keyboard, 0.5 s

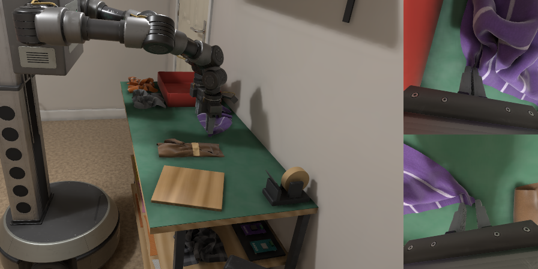R 79 578 1226, 0 100 1, 28 1 -96, 20. L 35 595 1441, 0 100 0, 48 1 -88, 2. Base. Camera 608, 4 44 90, 100 -8 0

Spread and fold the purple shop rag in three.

R> f16 w1 L> x2
